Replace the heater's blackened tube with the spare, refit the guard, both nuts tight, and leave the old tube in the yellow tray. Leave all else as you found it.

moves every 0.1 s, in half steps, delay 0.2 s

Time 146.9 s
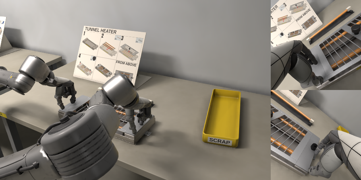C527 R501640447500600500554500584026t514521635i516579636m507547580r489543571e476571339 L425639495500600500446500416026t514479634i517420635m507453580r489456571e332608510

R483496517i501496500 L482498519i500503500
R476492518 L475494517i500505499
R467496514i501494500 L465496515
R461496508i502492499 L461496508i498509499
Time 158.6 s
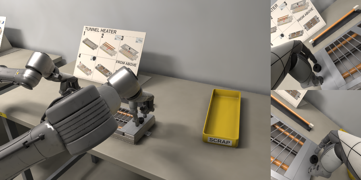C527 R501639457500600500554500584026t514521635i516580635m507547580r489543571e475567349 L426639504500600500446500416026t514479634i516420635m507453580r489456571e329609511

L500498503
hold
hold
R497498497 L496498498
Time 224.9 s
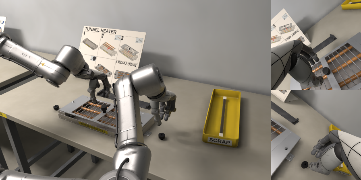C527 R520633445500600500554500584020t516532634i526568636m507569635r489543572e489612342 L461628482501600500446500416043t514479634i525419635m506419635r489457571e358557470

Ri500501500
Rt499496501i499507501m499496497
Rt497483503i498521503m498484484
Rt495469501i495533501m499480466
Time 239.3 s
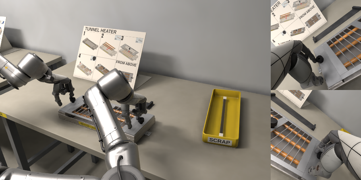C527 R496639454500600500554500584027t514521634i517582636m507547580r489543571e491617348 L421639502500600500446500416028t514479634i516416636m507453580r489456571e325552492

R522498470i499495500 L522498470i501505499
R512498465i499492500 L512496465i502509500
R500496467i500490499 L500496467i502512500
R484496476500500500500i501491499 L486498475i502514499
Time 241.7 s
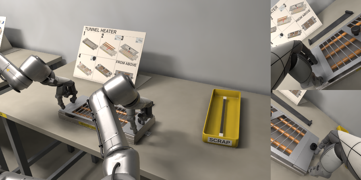C527 R498639446500600500554500584024t514521634i516575634m507547580r489543571e489612339 L423639494501600500446500416023t514479634i518426635m507453580r489456571e327550489

R476500530i500507501 L476502530i498492501
R482500534i500509501 L482502534i498490501
R494502532i500511502 L492504534i498488501
R509502522i500511502 L507502526i498487501
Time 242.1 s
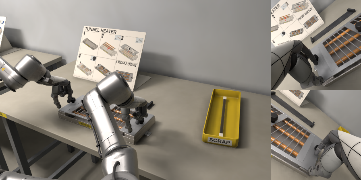C527 R493639450500600500554499584023t514521634i516574634m507547580r489543571e490615345 L418639498501600500446501416022t514479634i517428635m507453580r489456571e323550491

R518500511 L518500511
R520496495i500499500 L522496494i500502500
R522494486i500496499 L522494486i501505500
R521496479i499495499 L521496479
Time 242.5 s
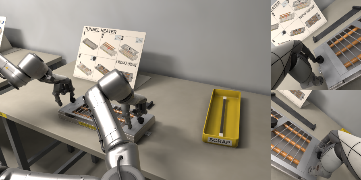C527 R496640454500600500554500584029t514521634i517585637m507547580r489543571e490617348 L421640502500600500446500416029t514479634i515415636m507453580r489456571e325551491

R519498473i499492499 L520498471i502507499
R512496468i499490499 L512498465i502509499e522496486
R500496467i500488499 L499498466i502512499
R486496475i501488498 L486496475i502513499
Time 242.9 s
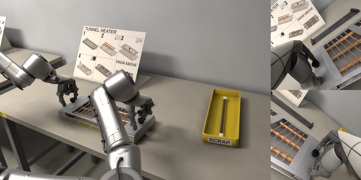C527 R501640450500600500554500584030t514521634i515587636m507547580r489543571e489614342 L426640498500600500447500415030t514479634i516412636m507453580r489456571e330551489

R475496487i501493499 L477498486i501511499
R473498500i501500500 L473500500i500503500
R474500510i500503501 L474500510i499497500
R475500520i500506501 L473500518i498494501
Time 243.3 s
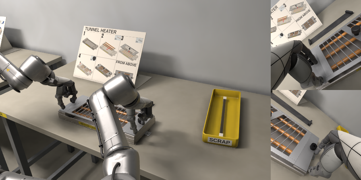C527 R498639446500600500554500584024t514521634i516575634m507547580r489543571e489612339 L423639494500600500446500416024t514479634i517425635m507453580r489456571e328550489

R477500528i500507501 L474500528i498492501
R484500533i500510502 L482502534i498490501
R494502532i499511502 L495504534i498488501
R507502523i499511501 L507502523i498488501
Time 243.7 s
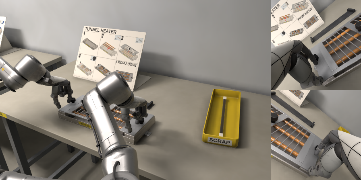C527 R493639451500600500554500584023t514521634i517574635m507547580r489543571e490615345 L418639499501600500446500416023t514479634i517426635m507453580r489456571e323550491

R516500509i499506500 L516500509i500495500
R522496494i500499500 L520496495i501503500e526502490
R525494489i500496500 L523496490
R524496500i500494499 L524496500i501505500
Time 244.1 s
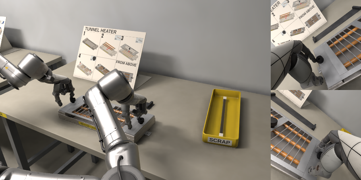C527 R496640454500600500554500584029t514521634i516586636m507547580r489543571e490617348 L420640502500600500446500416029t514479634i515415635m507453580r489456571e325551491

R522498515i499492499 L522498515i501507500
R514500519i500493499 L514498519i501507500
R506498516i500498500 L508498515i500502500
Ri500501500 Li500499500
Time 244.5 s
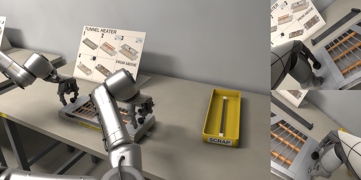C527 R501639456500600500554500584026t514521634i516580635m507547580r489543571e491617350 L425640504500600500446500416026t514479634i516420636m507453580r489456571e329553491

hold
hold
L497500500
hold
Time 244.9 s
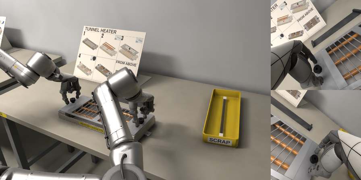C527 R501639457500600500554500584026t514521634i516580635m507547580r489543571e491618351 L426639505500600500446500416026t514479634i516420636m507453580r489456571e329553491

hold
L497498500
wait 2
R491496490 L491498490
R486496481 L486498481
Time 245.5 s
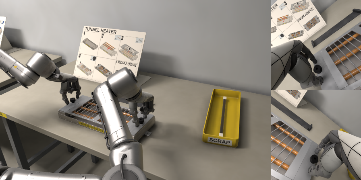C527 R501640457500600500554500584026t514521634i516580635m507547580r489543571e491618351 L426640505500600500446500416026t514479634i516420636m507453580r489456571e329553491

R484496476 L483498478
R489498478 L486498478
R498498477 L498498477
R506498473i500494500 L507498472e519496486
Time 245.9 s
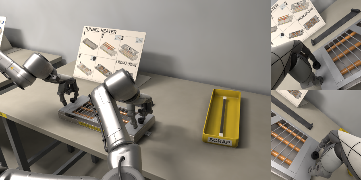C527 R499639453500600500554500584029t514521634i516586636m507547580r489543571e490616346 L424640501501600500446500416029t514479634i516414636m507453580r489456571e327552491

R505498469i501491500 L506498468i501508499
R497498470i501489499 L498498467i501511499
R487496477i501489499 L486498475i501512499
R478496487i501492499 L477498486i500511499
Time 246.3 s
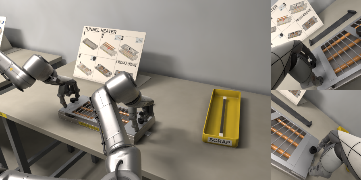C527 R501640447500600500554500584026t514521634i516580635m507547580r489543571e489613340 L425640495500600500446500416027t514479634i517418635m507453580r489456571e330551489

R473498500 L472500501
R472498511i501499500 L472500511i499500500
R473500521 L473502521i499496500
R477500528i500504501 L477500528i499493501
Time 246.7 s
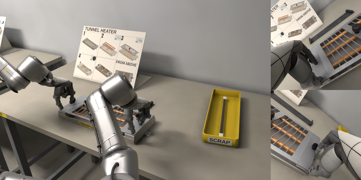C527 R496639447500600500554500584023t514521634i517573634m507547580r489543571e489613340 L421640495501600500446500416023t514479634i517427634m507453580r489456571e326550489

R485500532i500507501 L485502535i498490501
R495500531i499508501 L497502532i498488502e498504504
R507500520i499509501 L509502522i498487502
R518500508 L518498508i500495500
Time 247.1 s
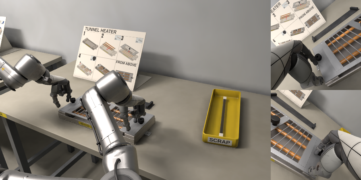C527 R493639453500600500554500584025t514521634i517577635m507547580r489543571e490616347 L418640501501600500446500416025t514479634i516421635m507453580r489456571e323551492

R522496494i500501500 L522496494i501502500
R525494486i499500500 L523496487
R525496477 L523498477i501504500
R522498470i498495499 L519498470i501507499
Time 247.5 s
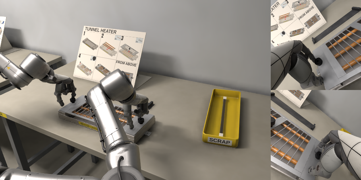C527 R498639454500600500554500584029t514521634i517586636m507547580r489543571e490616347 L423640502500600500447500415029t514479634i515414636m507453580r489456571e327551491

R510498467i499492499 L509498465i502509499
R498496467i500490499 L498498467i502512499
R484496476i501491499 L484498476i501512499
R477496489 L477498489i500508499
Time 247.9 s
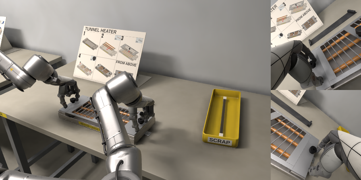C527 R501639447500600500554500584026t514521634i516579635m507547580r489543571e489613340 L425640495500600500446500416026t514479634i517421635m507453580r489456571e330551489

R474498501i500499500 L474500501i500499500
R474498510i500502501 L472500511i499496501e483496505
R473500521i501503501 L473500521i499494501
R474500531i501506501 L474500531i498492501
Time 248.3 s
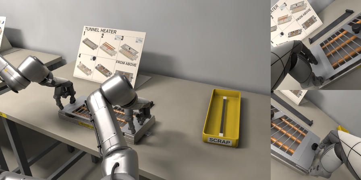C527 R497639447500600500555500584023t514521634i516574634m507547580r489543571e489613339 L421640495501600500446500416023t514479634i518426635m507453580r489456571e327550489

R484500536i501508501 L484502536i498490501
R497502532i500510501 L495504534i498487501
R510502520i499509501 L509504522i498487501
R517500507i499503501 L518500508i500496500
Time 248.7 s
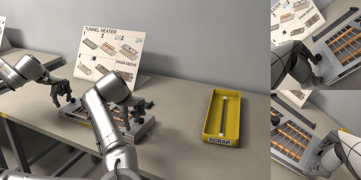C527 R494640454500600500554500584027t514521634i517581635m507547580r489543571e490617347 L418640502500600500446500416027t514479634i516417635m507453580r489456571e323551492

R520496493i499499500 L522496494i501503500
R522494486i500497500 L522494486i501505500
R523496477i499495499 L521498479i501505500
R520498471i499492499 L520498471i501507500
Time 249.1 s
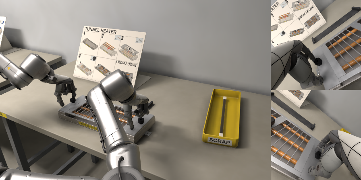C527 R498640453500600500554500584029t514521634i517587636m507547580r489543571e490617347 L423640501500600500447500415029t514479634i515414636m507453580r489456571e326552491

R510496467i499490499 L510498467i502509499e522496486
R499496469i500488499 L498496467i502511499
R484496476i501490499 L483496475i501513499
R477498489i501496499 L475498487i500510499
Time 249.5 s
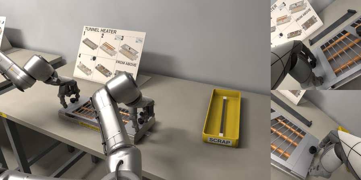C527 R501640448500600500554500584026t514521634i515579635m507547580r489543571e489613340 L426640496500600500446500416028t514479634i517416636m507453580r489456571e330551488

R474498501i500502500 L473500500
R474498510i500504501 L474500510i500498500
R473498521i500506501 L475500520i499495501
R474500531i501508501 L476500530i499494501
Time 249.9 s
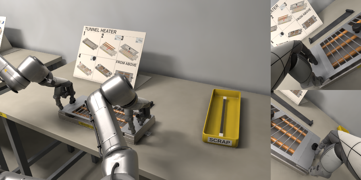C527 R497639447500600500555500584023t514521634i516574634m507547580r489543571e489613339 L421640495500600500446500416023t514479634i517427634m507453580r489456571e327550489

R482500534i501510501 L485502535i498491501
R495502531i500512502 L495504534i498489501
R510502520i499511501 L509504522i498488501
R516500509i499504500 L518500508
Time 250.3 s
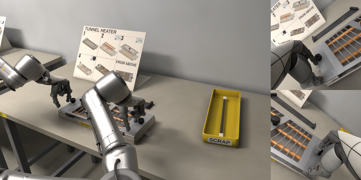C527 R493640453500600500554500584027t514521634i517581636m507547580r489543571e490616347 L418640501501600500446500416025t514479634i516423635m507453580r489456571e323551492

R520496495i500497500 L522496494i500501500e526502490
R522494486i500495500 L522494486i501503500
R523496477i500494500 L521496479i501504500
R520498471i499492499 L519498470i502507500
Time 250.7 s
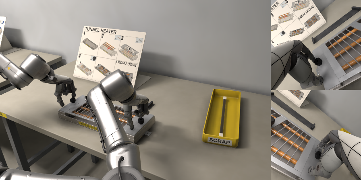C527 R497640454500600500554500584029t514521634i517586636m507547580r489543571e490616347 L422640502500600500447500415029t514479634i515415635m507453580r489456571e327551490

R509498468i499490499 L510498467i502509500
R499496469i500488498 L498498467i502512499
R484496476i501489498 L484498476i501513499
R475496487i501493499 L475498487i501511499
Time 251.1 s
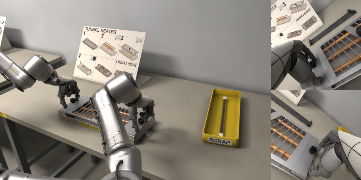C527 R501640447500600500554500584025t514521634i516578635m507547580r489543571e489613340 L425640495500600500446500416026t514479634i517420635m507453580r489456571e330551489

R473498500i500500501 L473500500
R474500510i500504501 L474500510i500499500
R476500521i500506501 L475500520i499496500e483498507
R476500530i500507501 L476500530i498493500
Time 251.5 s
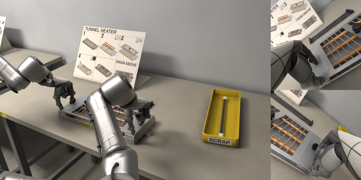C527 R496640447500600500555500584023t514521634i516573634m507547580r489543571e489613339 L421640495501600500446500416022t514479634i518428634m507453580r489456571e327550490

R484500533i500510502 L477502534i498491501
R495502531i499511502 L482504537i498489501
R509502522i499511501 L505502533i499491501
R516498509i499507500 L527496524i500499500
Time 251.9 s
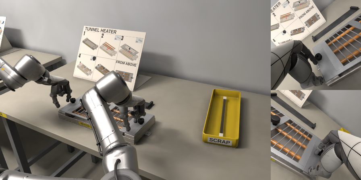C527 R493640453500600500554500584025t514521634i517579636m507547580r489543571e490616347 L417640501500600500446500416026t514479634i516420635m507453580r489456571e322551492

R522496494i500500499 L542496508
R525496489i500496500 L541496495
R525498501i500494500 L526498493
R520498517i499492499 L509498498
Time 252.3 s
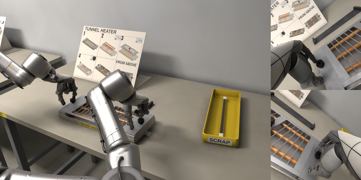C527 R498640454500600500554500584029t514521634i517586636m507547580r489543571e490617347 L425640504500600500446500416027t514479634i516419635m507453580r489456571e327553492

R513498521i500493499 L501498504
R506496513i500499500 L500498508e507502496
R501498504i500501500 L500498506
hold
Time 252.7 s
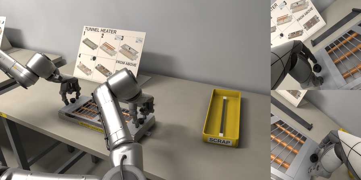C527 R501640457500600500554500584026t514521634i516579635m507547580r489543571e491618351 L426640505500600500446500416027t514479634i516419635m507453580r489456571e329553491

hold
hold
R496498501500478500500t500502500i500499500 L496498498500482500500t500498500
R496498501500458500500 L496498498500460500500t500496500i500504500
R499498499500448500500t501508499i501493499m500500499r500500499 L500496497500436500500t500496500
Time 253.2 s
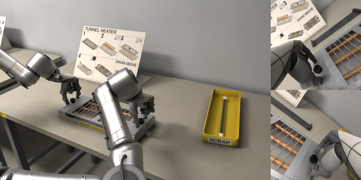C527 R501640457500600500550500587026t514521634i516580635m507547580r489543571e491618350 L426640505500600500450500413026t514479634i516419635m507453580r489456571e330553490

R499496499503450500500t500502500i500498500m500500501r500501500 L500496497501418501500t500499500i500500501e577498448
R499496499503466500500t500505499i500496500m499500500 L499498499501408501500i500501500
Rt500498500i500501500m500500501 L497498497501410501500t500495499i501506499r500500499
Ri500501500 L496500498501424501500t500499500i500502500r500501500e571524456
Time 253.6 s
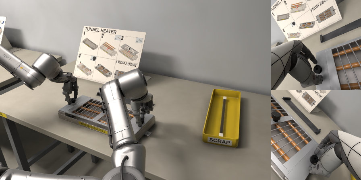C527 R502640457500600501519499598019t515526634i517576635m507547580r489544571e491618349 L426640505501600499500499400023t514476634i516421636m507453580r489456571e343552482

Rr500499500 L496498498501444501500t500496499i500505499r500500499
L497498497501470501500t500502501i500498501r500500501
Li500498500
hold
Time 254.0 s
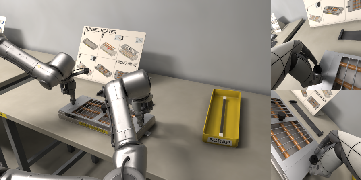C527 R501640457500600501519499598021t514525634i517577635m507547580r489543571e491618349 L426640505501600500540500408017t515473634i517426635m507453580r489457571e352555475

Lt500501500
Rt500501500 L497498500500498500500t501497500i500501500
Rt501504500i500497500 Lt501494500i500504500
hold
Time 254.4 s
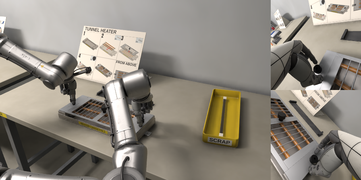C527 R501640457500600501519499598021t514525634i517577635m507547580r489543571e491618348 L426640505500600500541500409020t514475634i517423635m507453580r489457572e353556475

Rt501504500i500496500 Lt501495500i500504500
Rt500503500i499497500 Lt501496500i500504500
Rt500503500i499496500 Lt501496500i500504500
Rt501503500i500496500 Lt500501500i500504500
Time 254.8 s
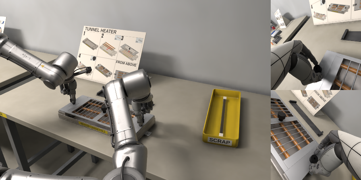C527 R501640457500600501519499598014t515530634i517573635m507547580r489543571e491618348 L426640505500600500541500409012t515469635i517428635m507453580r489456572e353556475

Rt500503500i500496500 Li500504500
R497498500499502499500t500498500i501496500 L496498501500502500500t501488497i501509498r500500499
R497498500500510500500i500496500 L497498500500512500500t504466487i505529488m500500498r500500497
R497498500500520500500t501511497i501490497m500500499r500500499 L496498498500522500500t507450473i509544473m500500496
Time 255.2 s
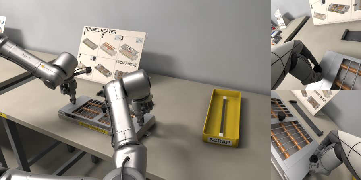C527 R501640457500600500520500598012t515530634i517569636m507547580r489543571e491618349 L426640505500600500540500408009t516468634i517432635m507453580r489456571e353556475

R496498498500528500500t503533488i505470487m500500497r500500497 L496498498500528500500t508446467i511548467r500500497
R496496498500528500500t507549474i510455471m500500496r500500497 L497498500500526500500t508446466i511549466m500500497r500500497
Rt508552469i511452466r500500497 L496496501500516500500t508447467m500500497r500500497
R497496500499506499500t507551469i510451465m500500497r500500497 L496496504500506497500t507450469m500500497r500500497
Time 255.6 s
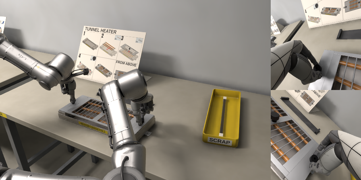C527 R502640457500600500537500593007t516534633i518567635m507547577r489543569e491618349 L426640504499600500523500403005t516463633i517430634m507453575r489456567e349554477

Rt507550470i511450466m500500497r500500497 Lt507450469i511552466m500500497r500499497
Rt507548471m500500497r500500497 Lt507451469m500500497r500499497
R498496504500502500500t507548471m500500497r500501497 L497496505500502500500t507451469m500500497r500499497
R497496503500514500500t507548471m500500497r500501497 L497496505500516500500t507451469m500500497
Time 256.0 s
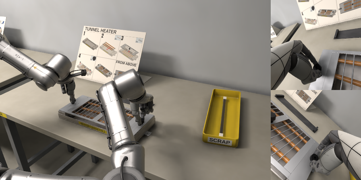C527 R501640456500600500538500593006t516536633i517569634m507547574r489543565e491618349 L426640504500600500522500402005t516463633i517430634m507453572r489456563e348554478

R497494503501528499500t507548471m500500497r500501497 L497496505500530500500t507451469m500499498r500499498
R498494504501536499500t507548471m500500497r500501498 L496496504501536499500t507451469m500499498e474492515
R498496504500538500500t507548471m500501497 L497496505501538499500t507451469m500499499r500498499
R500496503500538500500t507548471r500502499 L497496505500538500500t507451469
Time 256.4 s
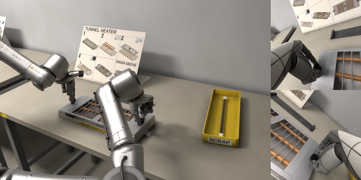C527 R501640456500600500552500585006t516536633i517569634m507547570r489545561e491618350 L426640504500600500505500400006t516463633i517430634m507452568r489454561e344553480

R498494504501538499500t507548471m500501499 L497496505500540500500t507451469
R500496503501538499500t507548471 L497496505499540499500t507451469
R500496503500538500500t507548471 L497496505500538497500t507451469e467500524
R500494503499538499500t507548471 L498496507500538497500t506451469
